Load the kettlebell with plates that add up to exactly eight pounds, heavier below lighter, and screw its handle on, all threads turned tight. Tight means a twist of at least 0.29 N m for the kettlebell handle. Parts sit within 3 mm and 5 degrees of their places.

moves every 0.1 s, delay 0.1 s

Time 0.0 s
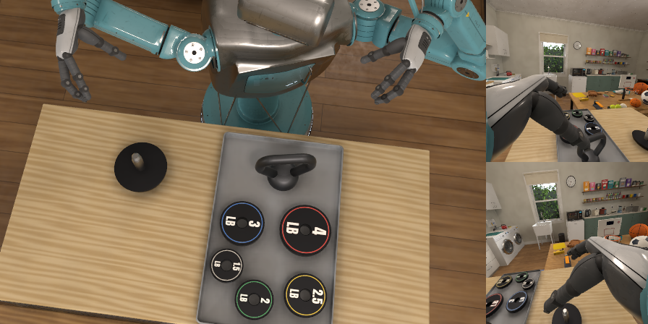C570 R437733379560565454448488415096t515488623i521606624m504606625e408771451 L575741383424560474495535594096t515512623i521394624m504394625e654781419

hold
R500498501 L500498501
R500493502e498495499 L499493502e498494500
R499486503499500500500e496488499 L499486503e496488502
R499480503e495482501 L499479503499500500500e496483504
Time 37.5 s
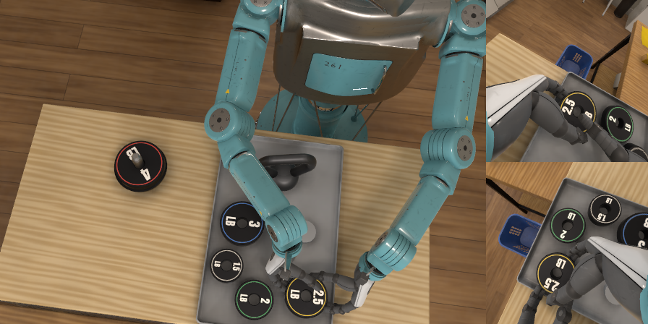C570 R542812284562561451434575511090t515497624i521601624m504603624e501776370 L555812281417555505460434564087t515503624i521401624m505400624e625775355

Ri501493501m500489502 Li500504501m497502502
Ri500492502m501487502 Lm498504502
Ri500491502m501486502 Li500507501m498506502
Ri500490502m501485502
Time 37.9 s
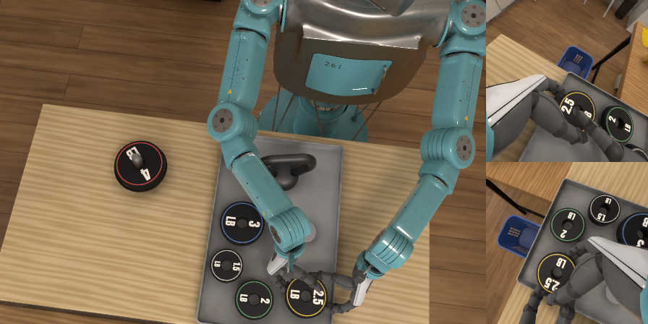C570 R542812284560563451433573512091t515497624i521601624m504604624e502776370 L554811281418557504459435564088t515503624i521400625m504399624e624775355

Ri500489502m501484502 Li500508502m498507503
Ri500489502m501483502 Li500508502m498507503
Ri500489502m501482502 Li500508502m497508502
R509501496i500489502m501481501 L491506505i500508502m497508502
R505500498i500489502m501481501 L495506502i500508501m497509501
R501500500i500489502m500481501 L500506501i500508501
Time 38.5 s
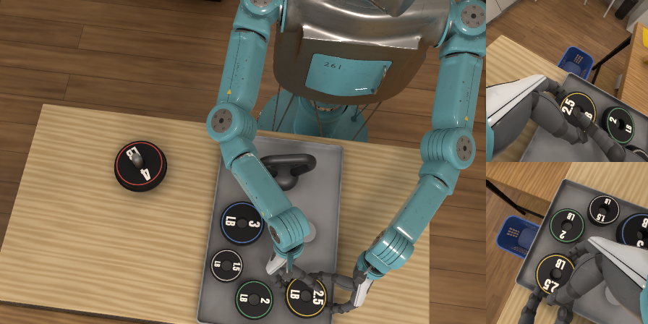C570 R541812284560563451433573512087t515497624i521597625m504600625e502776370 L555812280418557504459435564086t515503624i521402626m504401626e624775355

R498499501m500482500 L502506500m498507501
R499498501i500493501 L502505501
Ri500496500 Li500502500
R507498498i500499500m501491499 L497504504i500500499m498501500
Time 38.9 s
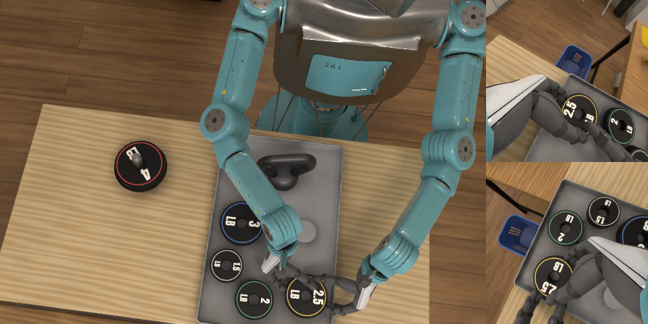C570 R539813285562561451435575510079t515497624i521590627m504591626e498778371 L556812279417555506461434564079t515503624i521409626m504408627e625775355

R511498496i500502499m501492499e506495497 L492504506i500498499m498500499
R515498494i500503500m501493500e509494496 L488504508i500497500m498499499
R517499493i500503499m501493500 L486504509i500497500m498500499
R517500492i500502500 L486505508m498502500
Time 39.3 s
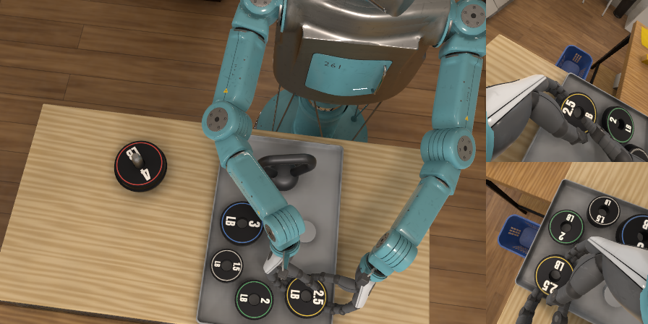C570 R540812284561562451434574511084t515497624i521594626m504596625e499776371 L555812280417555505460434564084t515503624i521404625m504403625e625775355

R516501493 L486506507
R515502493
Rm501486502 Li499503501m499507502
Ri499496501m501485503 Li499504501
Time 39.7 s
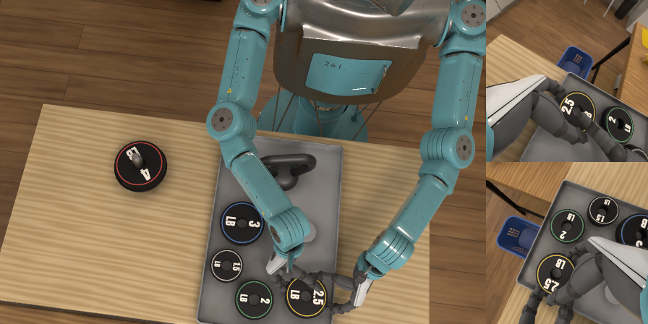C570 R541811284560563451433573512088t515497624i522599625m504600624e502775370 L554811280417556504459435564087t515503624i522401625m504400624e624775355

Rm501484503 Lm499508502
Ri499495501m501483502 Li499505501m499509502
Ri500494501m501481502 L488506506i499506501m499509503
R514500494 L487502507m499510503
R514495494i500494501m501480502 L486498508i498506501m499510503
R514492495m501479501 L485495509m499512502
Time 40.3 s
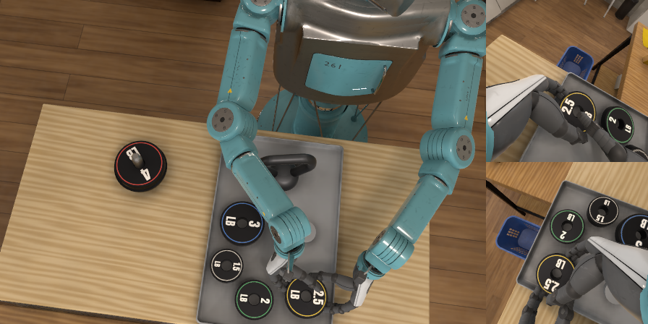C570 R541811284560564451432573512088t515497624i521599625m504601625e502774369 L554811280418557504458435564087t515503624i522401625m504399625e624775355

R512489498i500492501m501477501 L484492511i499508502m500514502
R510487501m501476500 L483491513i499507502m502517502
R508487503i499491501m501474500 L482489514i499510502m502521501
R509490502m501473499 L483489511i500512502m503524501
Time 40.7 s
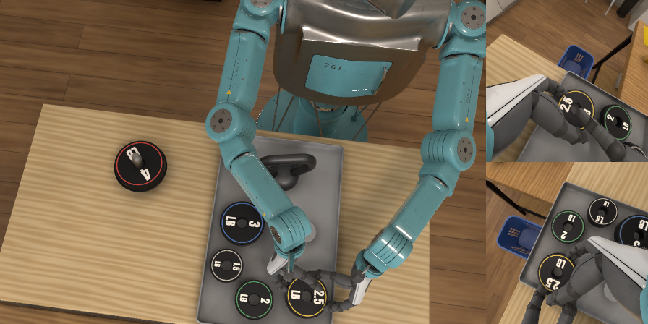C570 R541809284560563451433573512089t515497624i521599625m504603626e501774369 L553810282418557505458434562092t515503624i520398625m501392625e625775355

Ri499492501m500472499 Li500513502m503526500
Rm500471498 Li500514502m504528500
Ri499492501m501470498 Li500514502m504529499
L486494509501503505500i500514502m504530499
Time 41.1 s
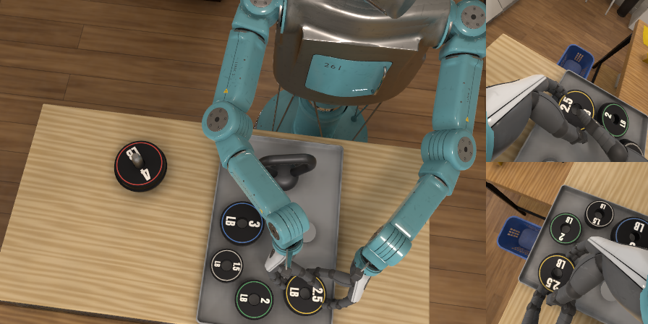C570 R540807285560563451433573512088t515497624i521597625m503602625e499773370 L553809282418557505458434562091t515503624i521400625m501394625e625774355

Rm502470498 Li500515502m504531498
Ri500492502m502469497 Lm504532498
Rm501468497 Lm504532497
R514495497 Li498514501m503532497
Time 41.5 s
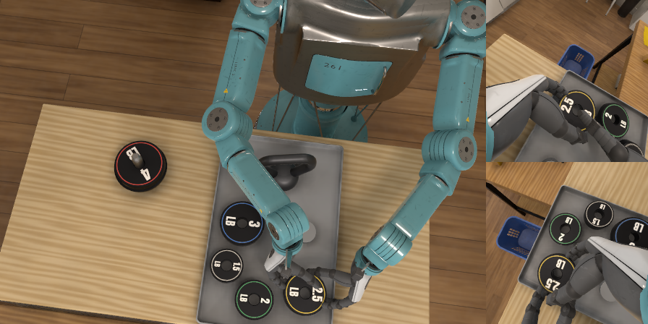C570 R540808285560564451433573512087t515497624i521597625m504601625e499773370 L553808282418557504457434562088t515503624i522402625m503397625e625774355

Rm501467496 Lm503533497
Lm503533497
Rm502467496
Rm502466496 Lm503532497
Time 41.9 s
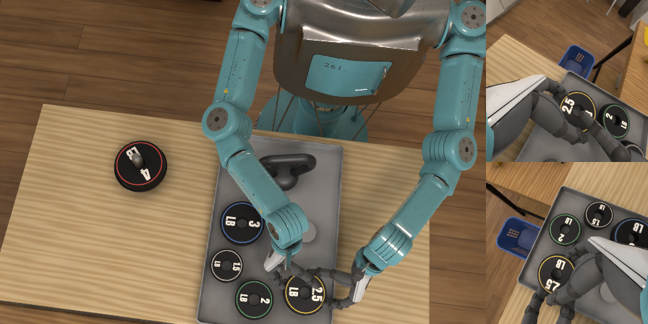C570 R540808285560564451433573513086t515497624i521596626m504600625e499773370 L553809282418557504457434562085t515503624i522404625m504400624e625774355

R515495497497499495500 L482494509501505505500i497511501m502533497
R513495499497501495500m501466496 L480495510501508505500
R512497500496503495500m501465496 L479496510501510506500i497510501m503533497
R512499500496503494500i498494500 L478498511501510506500i497509501e489495501
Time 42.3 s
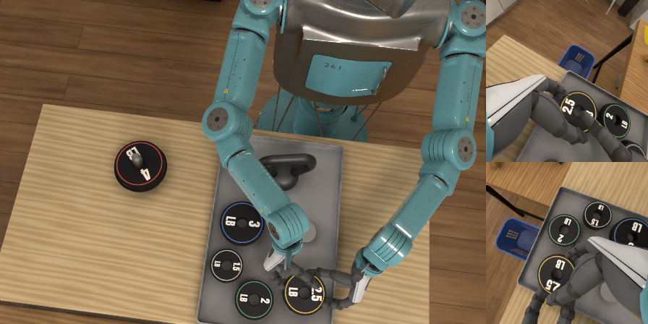C570 R539808285558564450433572514086t515497624i522596626m505600625e499773370 L553809282419558506458434563084t515503624i522406626m503402625e624774355

R512502500496502494500 L480500510501509506500m503533497e491495501
R511503500i498495500 L484502508i497508501e493498501
R509503501m500465495 L489502505e495499501
R504500502497498495500i499497501 L495500501e496496500
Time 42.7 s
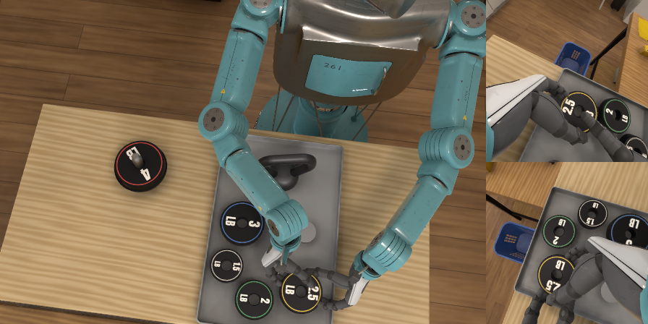C570 R538810286555563446434573518085t515497624i521594625m505598625e497776371 L552811282419557512463434565083t515503624i521407626m503403625e622772355

R501499502 L499500498i498503500m503530496e495494500
R500499501i500502500 L501501498i498498499m503526495e495495501
R501502500i501504499m501480497 L499502500i499495499m502520496e495497501
R500506500i501504499m500506502 L498504501i501492499m501510498
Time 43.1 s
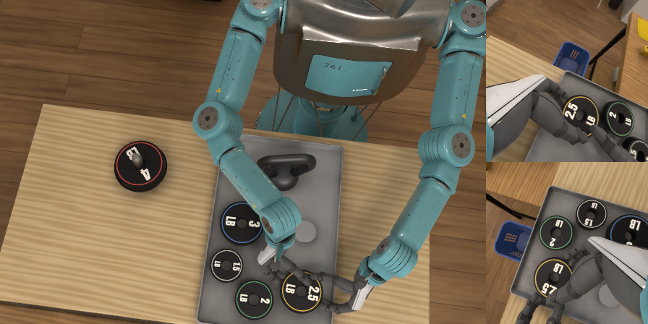C570 R537811288558561446436575516071t515497624i520592626m504574622e494778373 L554812280417555514466433566070t515503624i519412626m506423624e621770355

R500507499i501503500m500521505 L500505499i502493499m500485502
R502503498m499522504 L498503501m498478503
R505503497m500523502 L496502503m499475504
R506505494i500498500m499526500 L494505503i500499500m498475503
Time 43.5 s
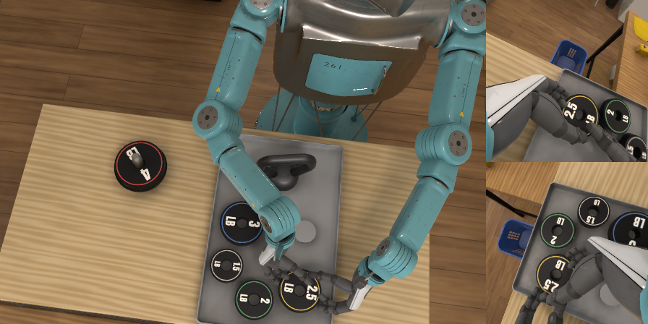C570 R537811288559559445437576514075t515497624i521598625m505576624e494779373 L553812281416553515469432566071t515503624i521404625m506428622e620769355

R508507493m499527500 L492507503m497473501e501500499
R510508492i499494501m499528499 L489509505m497470500e500499499
R511510491i499491502m499529499 L489510505m496467499
R511511490i499489502m499529498 L490512504m496467499
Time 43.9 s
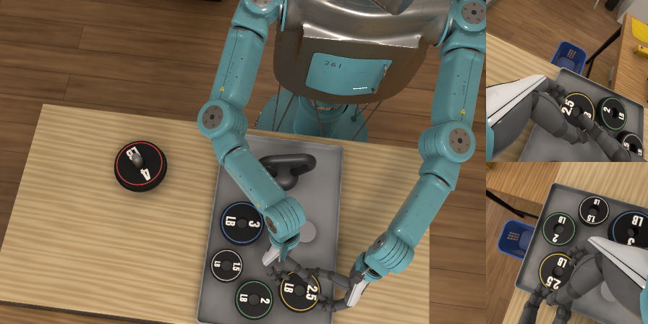C570 R539810287558561445436575516083t515497624i521604624m504585624e497777372 L551811283417554513467433567077t515503624i521403625m505418622e621768355

R510512491i500485503m499529498 L491514503m495467499
Ri500482503m500530498 Li500504501m495467498
Ri500479504m500530498 Lm495466498
Ri500477504m500531498 Li500506502m495466498
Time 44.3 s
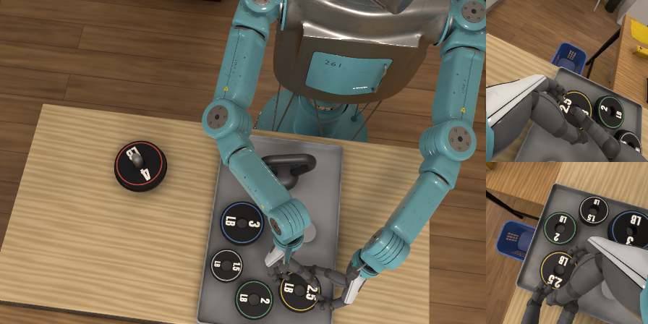C570 R540809286556562446435574517087t515497624i521608622m504590623e499776371 L549810283417555512466434567082t515503624i521399624m505412623e621768355

R508513492i499475504m500532498 Li500508502m495466497
Ri499473504m499533497 Lm495465497
Ri499471504m499533497 Li500510502m495464496
Ri499468504m499534496 L495516501
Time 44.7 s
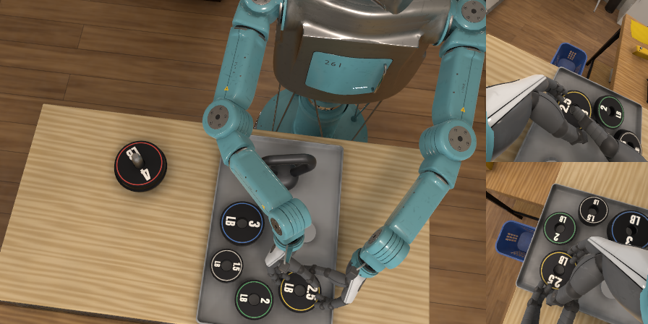C570 R540809286556563446435574517087t515497624i522607622m504590624e499776370 L549809284418555512466435567083t515503624i521399625m504411623e621768355

R507509492i499466504m500534496 L495512501i500511502m495463495
R505504493i498471503 L497505499i500513502m495463495
R501495496i497470503 L502499496i500501500
R495488501497497496500i497468503m500531494 L508493494503500502500i500495499
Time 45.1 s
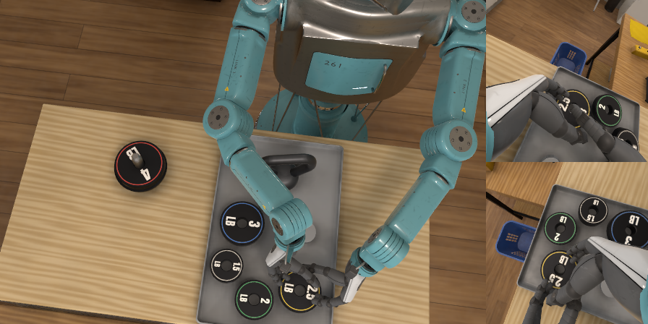C570 R540808286556563446435574517088t515497624i523604624m504595626e500775370 L549808284417555513466434567081t515503624i521409627m503403625e621767354

R482489508499497498500i500507500m500521494 L516491492502498501500i500494499m497475493
R478490512499497499500i501519499m500513496 L518490493502497501500m498483494
R486491509499498499500i501519499m500486504 L511490496m503516504
R495496504i501510499m500478506 L506496499500499501500m504523506
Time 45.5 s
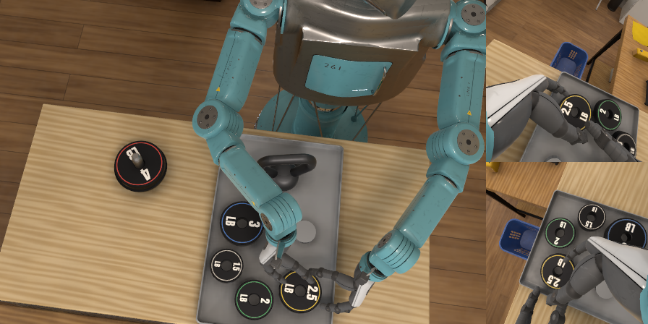C570 R536803288560560447436576513094t515497624i520586627m504624620e493775372 L553804281417554513466432565096t515503624i521404626m500375619e625765353

Ri500504499m500479504 Lm503523505
Rm500487501 Lm501513502
hold
hold
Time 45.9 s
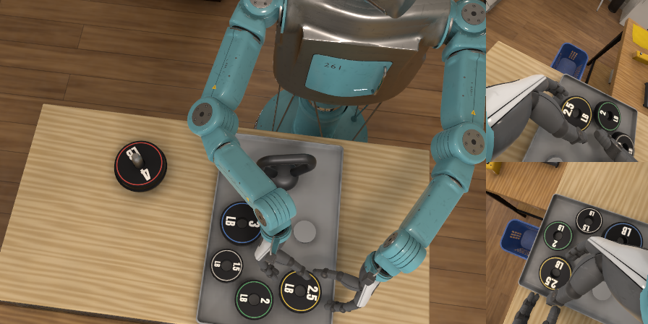C570 R534802289561560447436576513086t515497624i521596625m504600626e491775373 L555803281416553512466432565085t515503624i521404626m504401625e627765353

hold
R500502500m500499500 L499502500
Re498497500
hold
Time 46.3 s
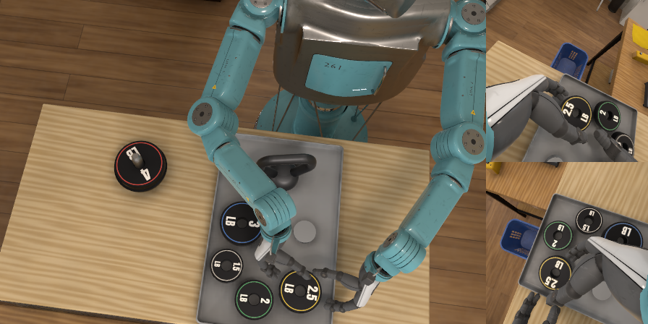C570 R535802289561559447436576513085t515497624i521596625m504597626e491775373 L554803281416553512466432565084t515503624i521404626m504403626e627765353

hold
hold
R501508498 L499508500
R503516497 L498516500500501499500
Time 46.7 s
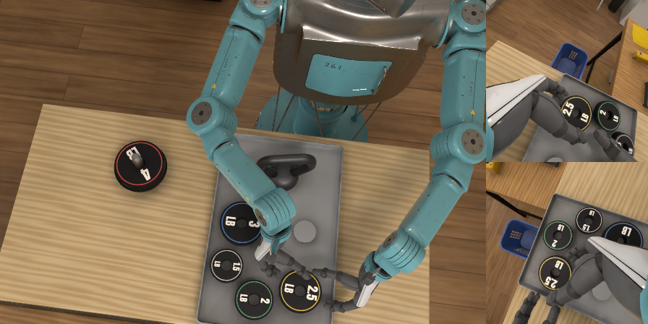C570 R535802289561559447436576513085t515497624i521596625m504597626e490774373 L554803281416553512466432565084t515503624i521404626m504403626e627765353

R503520498 L498520501
R502518499 L498518501
R502516499 L499516501
R502515499 L499514501
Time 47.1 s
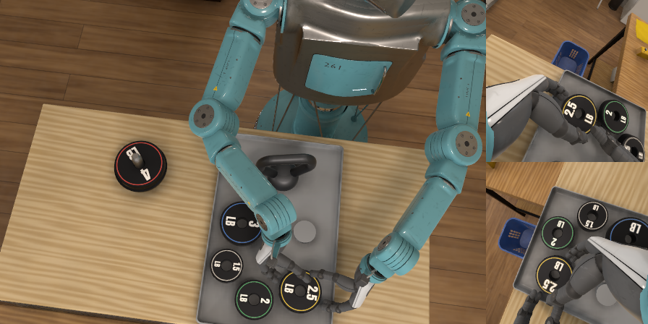C570 R536809288561559447436576513085t515497624i521596625m504597626e491778374 L554810281417554513466432565084t515503624i521404626m504403626e625768354

R500510500 L500510500
L501506500
Lm499496499
Lm499494499
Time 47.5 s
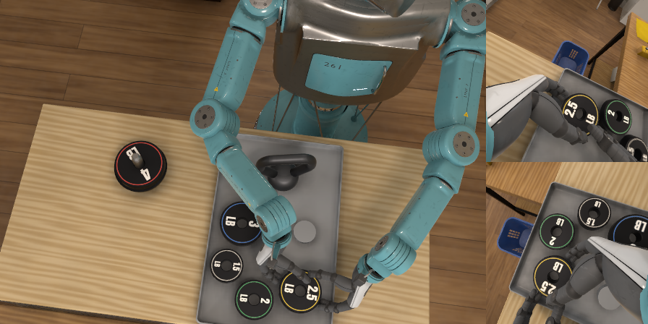C570 R536813288561559447436576513085t515497624i521596625m504597626e492780374 L553813282417554512466433566082t515503624i521404626m505407626e624770354

Lm498493499
R502500499 L500504501m498492499
R504501497 L498505502m498492499
R506501495 L496506503m497492499e500500500
R507500495 L494506504
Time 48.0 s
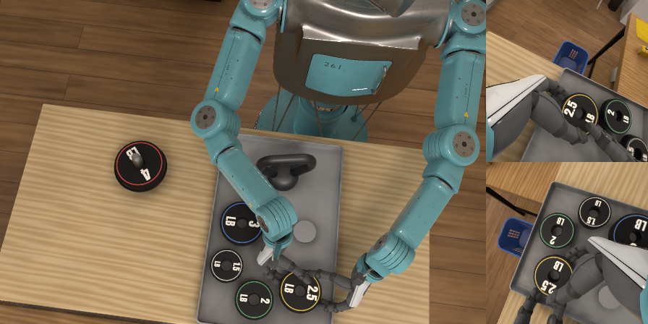C570 R537813288561559447436576513085t515497624i521596625m504597626e493779374 L553813282417554512466433566083t515503624i521404626m505405625e624770354

R509500495m500499500 L493506505m497493500
R511501494 L491506506m497495500
R512501493m500495501 L489506507
R513501492m500493501 L488506508m497499500
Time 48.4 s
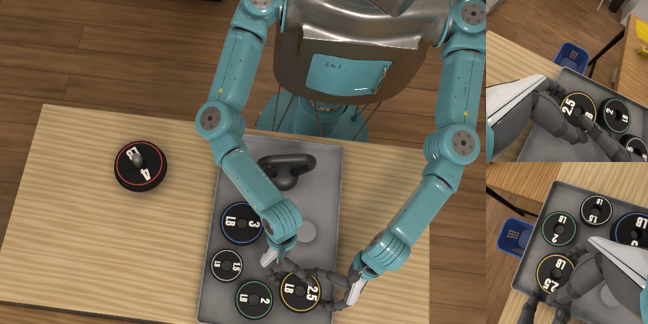C570 R538812287559561447435575514089t515497624i521600624m504602625e495778372 L551813283417555511464434566088t515503624i521401625m505399625e624769354

R513502492i501494502m501491501 L488506508i499505501m497502501
Rm501489501 Li499507501m497505501
Ri501491503m502487502 Li499509502m497507502
Ri500489503m502486503 Li499510502m497509502
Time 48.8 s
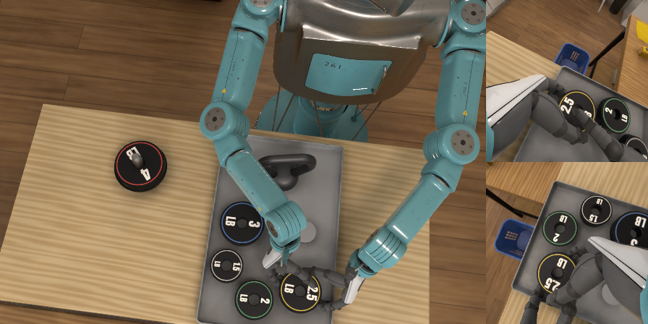C570 R539812286558563448434574516092t515497624i521603624m503604623e498777371 L550813283418556509463435566091t515503624i521398624m504395624e624769354

Ri500488503m502485503 Li499511502m498510502
Ri500487502m502484502 L490506507504502504500i499512502m498511502
Ri500487502m502484502 Li499512502m498512502
R513500494i500487502m501483502 L490505508i499513502m498513502
R513494494i499487502m501483502 L489499508m498514501
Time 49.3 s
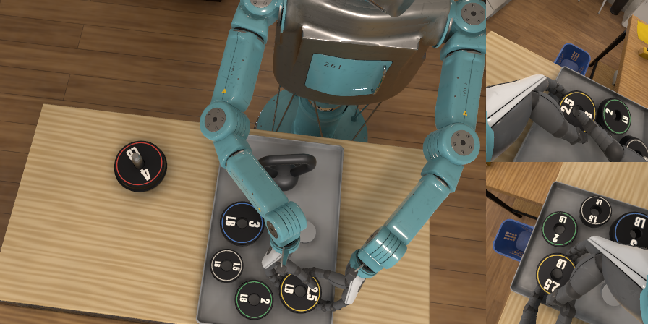C570 R538813286557563448434573516089t515497624i522600625m504601624e498777371 L550813283418557509462435566089t515503624i521400624m504397625e624769354

R513489494i499486502m501483502 L489493508i499513502m498515501
R513484495m502481502 L489487509i500514503m499516501
R514481497i499485501m502480501 L489483510m500518501
R513481497i499485501m501478501 L487481509i501516503m501519501
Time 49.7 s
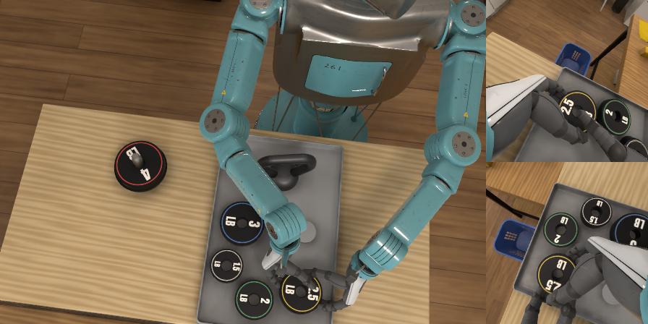C570 R539811286558563448434573516089t515497624i522599625m504602625e498776371 L551811282418557509461434565090t515503624i520399624m501397625e625768354

R512483497m501478500 L486483509i501518503m502520501
R512487497m501478500 L485488509i501519502m502521500
Rm501477499 Li501520502m502522500
Li501520502m503523499
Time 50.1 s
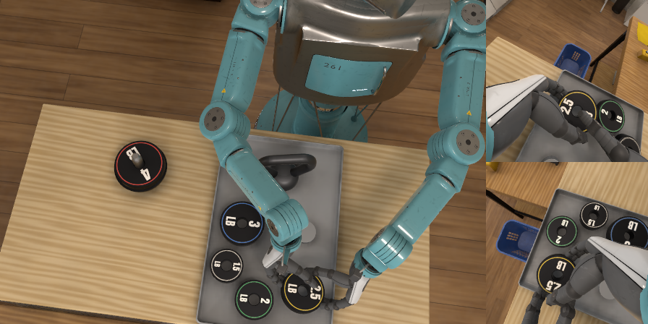C570 R539806286557563448434573516087t515497624i522596625m504600625e498774370 L551807282418557509461434564089t515503624i520399625m502398625e625766354

Rm501477499 Li501519502
Ri498488502m501477499 Li501519502m503523499
Rm501476499
R514491497 L485490510m502523499
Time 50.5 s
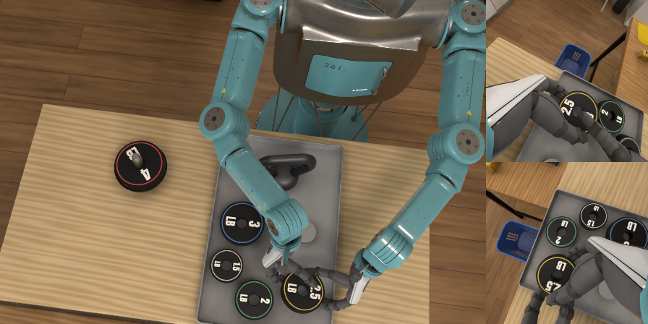C570 R538805286557563448434573516086t515497624i522596625m504599625e498774370 L551806282418557509461434564087t515503624i522402625m503400625e625766354

R515482497m501476499 L485481511i499519502m502523499
R520476501497495496500m501475498 L490475516501502505500m502523499
R530475509497491496500i499489501e502492498 L500474525501498505500m502523499e535493495
R539477516497487495500e501495499 L509477532501495504500m502523499
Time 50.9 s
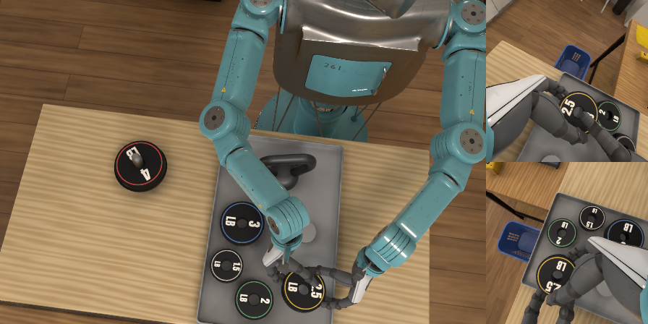C570 R539801286557563448433573516086t515497624i521596626m504599625e498772370 L552802283418557508460434564085t515503624i522404626m503402625e628764353

R544479520497486495500m501474498e503498499 L514478538501493505500m502523499
R546480521497485495500 L515480540501492505500i498517501m502523499
R547481522498484495500 L516480539501492505500i498516501m502524499
R548480523498484495500m502473498 L516480538501492505500
